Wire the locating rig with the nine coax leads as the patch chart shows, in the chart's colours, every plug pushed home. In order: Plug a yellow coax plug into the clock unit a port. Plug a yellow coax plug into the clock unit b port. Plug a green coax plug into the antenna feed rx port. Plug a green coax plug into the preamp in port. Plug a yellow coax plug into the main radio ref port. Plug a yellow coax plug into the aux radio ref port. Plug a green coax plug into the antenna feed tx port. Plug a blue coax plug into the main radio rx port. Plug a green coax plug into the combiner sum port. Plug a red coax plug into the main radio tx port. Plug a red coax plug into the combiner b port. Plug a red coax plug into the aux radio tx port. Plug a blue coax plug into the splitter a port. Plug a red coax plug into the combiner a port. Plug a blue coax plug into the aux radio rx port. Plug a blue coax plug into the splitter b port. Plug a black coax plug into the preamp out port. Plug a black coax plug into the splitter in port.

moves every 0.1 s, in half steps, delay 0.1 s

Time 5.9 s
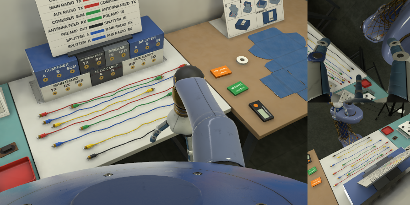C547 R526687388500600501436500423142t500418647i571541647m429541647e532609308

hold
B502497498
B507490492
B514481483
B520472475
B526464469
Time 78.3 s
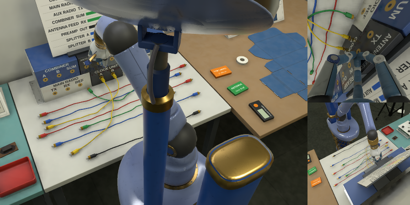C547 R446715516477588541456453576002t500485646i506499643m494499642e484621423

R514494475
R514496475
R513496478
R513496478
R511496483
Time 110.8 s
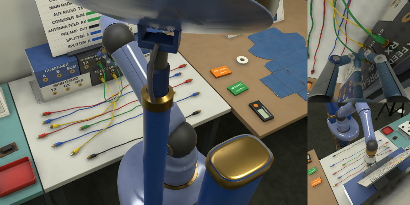C547 R462721519495600508452491587004t500491644i510502645m489502645e480634438

hold
hold
R496496506508500503500
R495494508513498506500i485495491m515496492
R495492510516498509500t500508496i486496492m514497493
R494490513516498509500t500508496i486497492
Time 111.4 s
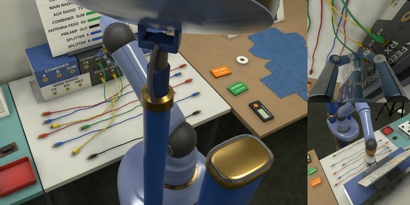C547 R462721519493599512451486586005t500490645i510501646m489501645e481632437

R494488513516500509500i486498493m514498493
R494492511516500509500m512499494
R495492508516500509500m510500495
R495490508516500507500
R497488508514498508500i492500496m507500497
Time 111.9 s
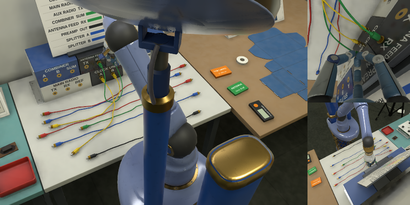C547 R461719520486596525453471583004t500481649i506498643m494499643e484626432

R495488508514500508500
R495488510514500508500
R494490511514500508500
R492492514513500506500
R491492514511500506500
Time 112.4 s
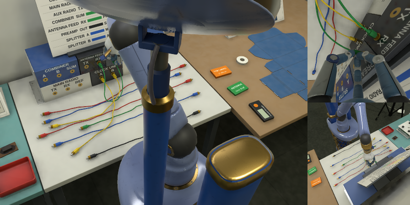C547 R461716521480592534454461580006t500480649i506498643m494500643e488622429

R489494515511500506500
R491498516508500505500t500514494i496502498m504501498
R489498517508500503500t500513495i498503500m501503500
R490500519508500503500i498503500
R491500516
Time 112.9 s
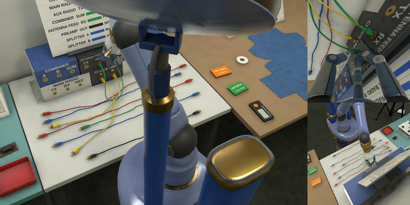C547 R460715522478590539455455578009t500476650i506500644m493502644e489621428

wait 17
Ri497500499
hold
Rm503500499
hold
hold
Rm503499499
hold
hold
hold
hold
hold
hold
R499496503t500517494i498501499m502500499
R505488492t500512495i503504501m497503501
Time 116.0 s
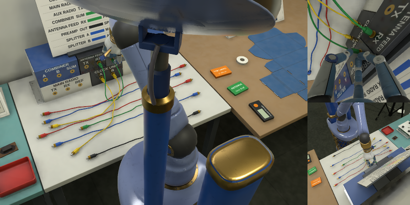C547 R460715522477589539456455577010t500475650i506502644m493503644e489621428

R508478477503494501500t500505496i509507502m491506502
R509474462500486500500t500494500i511508502m490507502
R504480449497476497500
R498490439494468496500
R490500435492466495500
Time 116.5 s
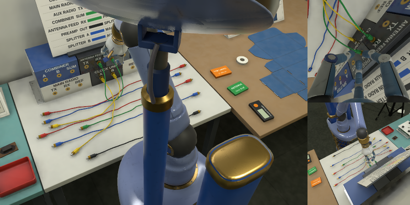C547 R461710513473589536446455571023t500480646i517510646m484510646e495615422

R485506435492464495500m499500500
R481510434493462494500
R481510434493462492500
R479512435493464492500
R475514437493464492500
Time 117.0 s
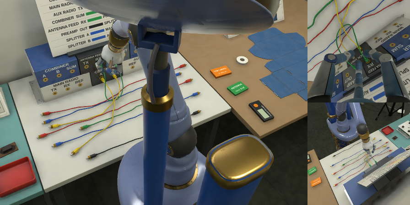C547 R457712494469593521422463550025t500480646i518511647m482510646e501611417

R476514438495464493500
R475514437495464493500e493498488
R475516437495462491500
R474518439496462491500
R474518439497464493500
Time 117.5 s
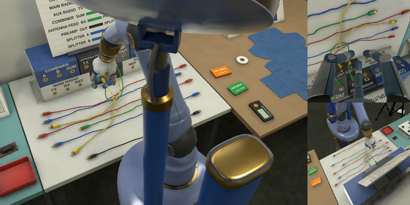C547 R450716477471596507407471521025t500480646i518511647m482510646e500610414

R474516437497464493500
R474518439499464492500
R472520440501464491500
R472520440501464491500
R472520438499464492500
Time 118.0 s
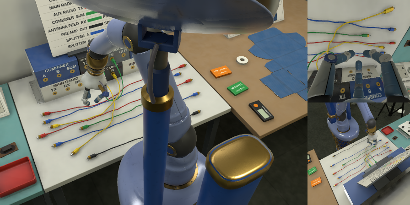C547 R443722458479598498403479485025t500480646i518511647m482510646e497611411

R472520438501462491500
R472520440501462491500
R470522441502464493500
R470524441503464492500
R472524440503464492500
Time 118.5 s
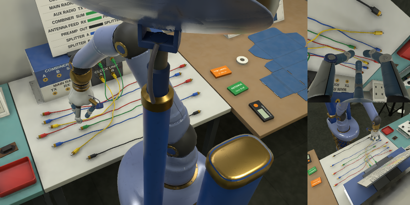C547 R436727443488599494411486456025t500480646i518511647m482510646e493612409

R472524440504464494500
R474526444504464494500
R475526446504466494500
R478526455504470494500e469514482
R483524466505476496500e472514483
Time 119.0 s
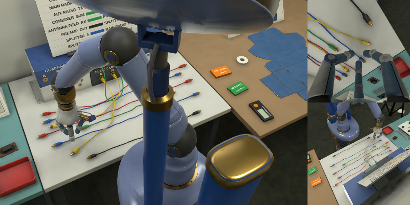C547 R429734428496600496430494429025t500480646i518511647m482510646e485615406

R489520478504484499500e481510490
R495512487500490500500
hold
hold
hold
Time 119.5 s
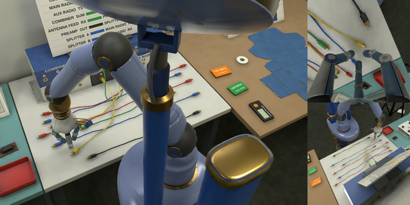C547 R427738423498600497439496421025t500480646i518511647m482510646e481617403

R500500500
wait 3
R513520499
R525538497502498499500
R526542496
R520538496
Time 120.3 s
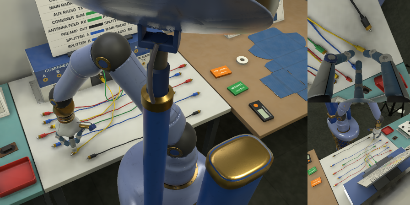C547 R430744423498600498439497421025t500480646i518511647m482510646e479618404

R511528500
R503520501
R498512501
R498506501
hold
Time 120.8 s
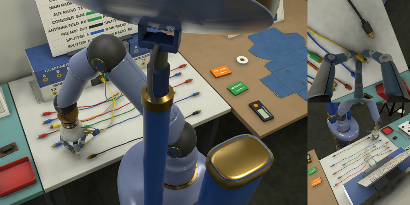C547 R432749423498600498439497421025t500480646i518511647m482510646e476621406

Rt500499501
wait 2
R499504503t500502500i497498500m503499500
Rt500504500i496497500m504498500
R499504503t500504500i496497500m504498500
R499504503t500499500i495497500m504497500
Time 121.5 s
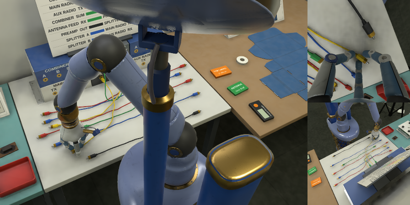C547 R433750423498600498439497421020t500482646i515509647m485509647e476621406

Ri495497500m500499500
Rt500501500i498499499m502499499
Rt500506499i493496496m508496496
Rt500510496i487493491m514493492
R498504501495498504500t500512494i484491490m516491490
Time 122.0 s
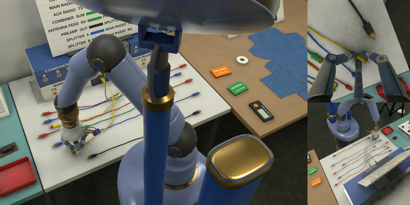C547 R433750423498600498439497421016t500483646i513507647m486508646e476621406

R498502501492498507500t500507497i491496495m509496496
R500502500492500507500t500503499i495500499m504500499
R500500500491500505500
R500500500490500506500m504500499
R500500500490500508500t500501500
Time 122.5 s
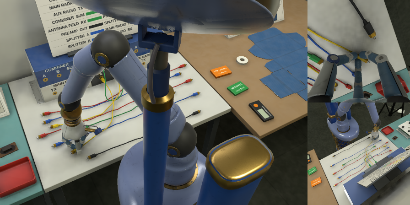C547 R433749424494599492440490421008t500488644i511504645m489504645e479620412

R500500500490500508500
R500500500490500506500i495499498
R500500500493500505500m505499498
R500498500495500504500t500502500i494498498m506499498
Ri493498497m507498497
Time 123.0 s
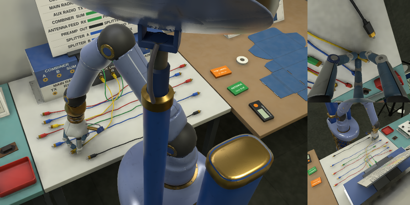C547 R433749424489598485440481422008t500488644i510504645m489504645e482620416

R500496500t500503499i492497496m508497496
R499488498t500504498i490496495m510496495
R500480500500502500500t500504498i489496494m511496494
R502472506500508500500t500505498i488496494m512496494
R500464511500516500500i487495493m513495493
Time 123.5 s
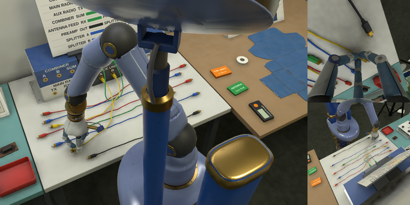C547 R433747424488598484440480422005t500490644i510503645m489504645e484619416

R501462519500528500500t500506497i486494492m514494492
R503464529502534499500t500507496m515494491
R504478539502538499500i485494491
R505492547502538499500
R503500552499538498500
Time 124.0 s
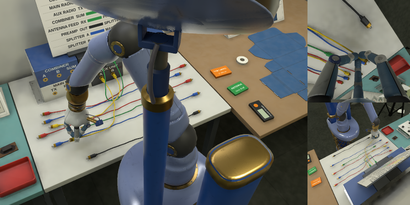C547 R433738430484598488422480440005t500491644i510503645m489503645e489615413

R502500551499538498500
R502500551502538499500e489504500
R502500551504538499500
R502500551502536499500
R501500551502538499500
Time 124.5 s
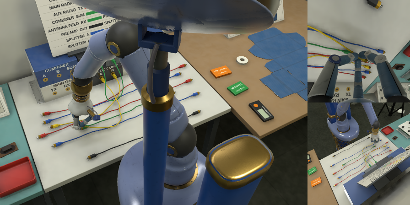C547 R434738445482598495405482475005t500491644i510503645m489503645e487616414

R501500551502538499500
R500500549501538497500
R499498552501538497500
R496498551502538499500
R496500551502538499500
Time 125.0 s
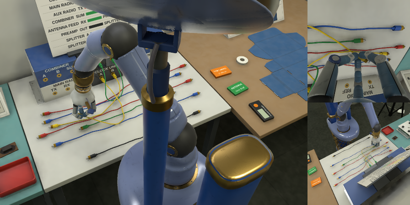C547 R433738458483599501402483506005t500491644i510503645m489503645e483619416

R496500551500538500500
R494500550500536500500
R494500550502536499500
R492498550502538499500
R492498550500538500500
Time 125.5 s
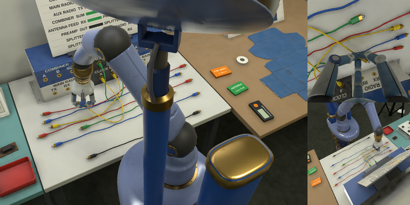C547 R432738474485599507411484543005t500491644i510503645m489503645e476625419

R489500549500538500500
R489502549502538499500
R486506546502538499500e465536505
R484510543500536500500
R486518536500532500500
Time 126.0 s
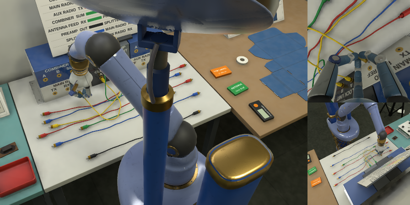C547 R428739487490599511432485572005t500491644i510503645m489503645e468634422

R489522528502530499500
R491522521502524499500
R491520514500518500500
R495512510501510502500
hold
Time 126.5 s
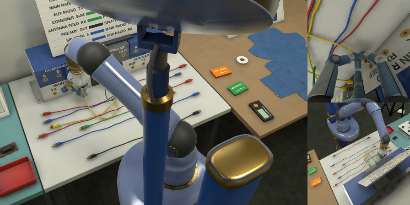C547 R426744493493599512449486585005t500491644i510503645m489503645e463640424

hold
R501498497500500500500
hold
R500498500
hold
hold
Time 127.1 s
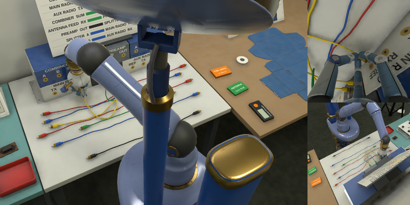C547 R426744493493599513451485586005t500491644i510503645m489503645e463641424

hold
R505500513499502498500
R509502524497504499500
R507502523
R501502514
R497500510
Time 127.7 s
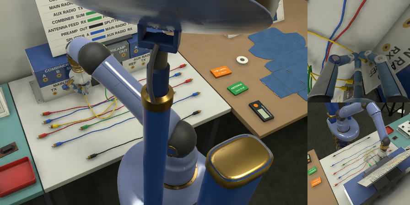C547 R427745497494599512452487587005t500491644i510503645m489503645e463643427

R497498508
R498494505
R497492503503500501500
R497492503505500502500
R498492505505500502500
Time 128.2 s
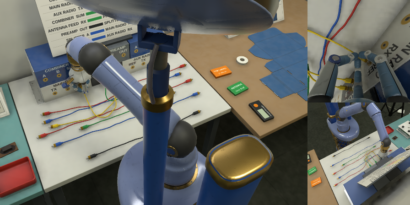C547 R426744498493599512452486587005t500490644i510502645m489503645e463643428

R498492505
hold
hold
R497492508506500504500t500507497i486496492m515495492
R495490510508498505500m514496493
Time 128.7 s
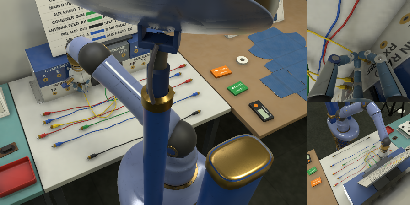C547 R426744499493599513452485586005t500490644i510502645m489502645e463643427

R496488512511498506500t500507497i487497493m513497493
R494488513511500506500
R494490513511500506500
R496492512513498506500i489500495m511500495
R495490510514498508500m510500497
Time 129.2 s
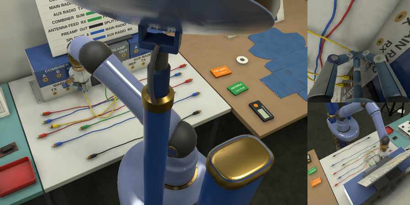C547 R425742500489597520452477585006t500483648i508498643m492499643e465640426

R497490510514500508500i492500497m507500498
R497488510514500508500
R495488508514500508500
R495486510514500508500
R496488512514500508500
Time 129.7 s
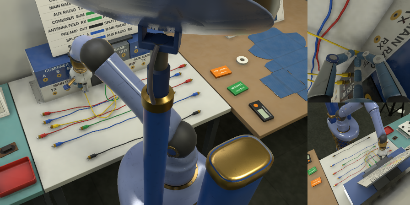C547 R425740500482594531453465581006t500479649i506500644m495500643e467635422

R494492513514500508500
R491492514513500506500
R492496514510502505500t500513495i496501498m503501499
R491496516508502505500t500511495i498502499m500503500
R492498518508500505500t500513495
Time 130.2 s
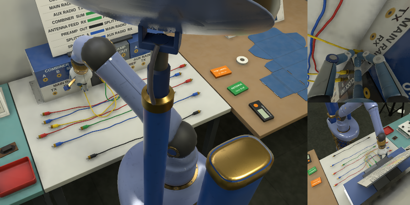C547 R425738501479590537455457578006t500479649i506500644m494500643e468633421

R492498518
hold
Rm502500499
Ri498500499
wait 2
Ri497500499m503500499
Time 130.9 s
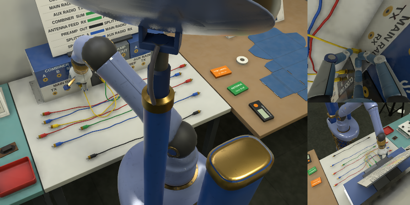C547 R424737502478590539456455578011t500474650i507502644m493503644e468633421

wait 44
R500494504m502500500
R506486493t500514495i501502501m499502501
R510476481503494501500t500508496i507506502m493505502
R512474470499486498500t500494500i511508502m490507502
R508474465495478498500m491506502
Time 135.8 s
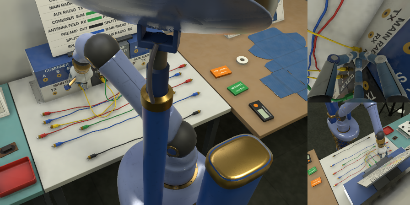C547 R426734499476589539453454576010t500485646i510506645m490506645e471630419

R500480461492470495500
R495486459491466493500
R488490458490466491500e513488499
R483494457490466491500m499500500e506494498
R480498459490464491500e503498501
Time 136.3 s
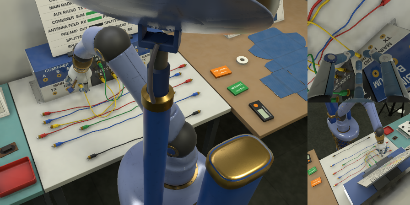C547 R424729487472593524429463560025t500479646i518510646m483510647e478623418

R478500461492464490500
R476500460492464490500
R473500459494464490500
R474502461494464490500
R472504461494466490500
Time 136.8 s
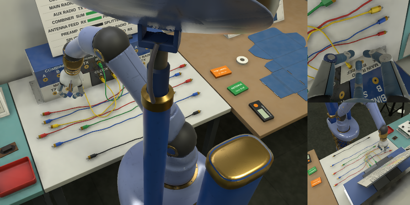C547 R418730475476597510409474534025t500479646i518510646m482510647e477624419

R471506464496464491500
R471508464496464491500
R471508464498466488500
R471510464499466487500
R468510463498464490500
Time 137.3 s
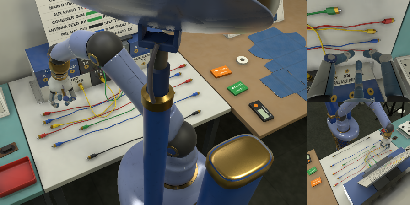C547 R411731466484599502401484506025t500479646i518510646m482510647e473627419

R469514465498464490500
R471516469500466489500
R473520470502468489500
R480520476503470490500
R487516484502478495500
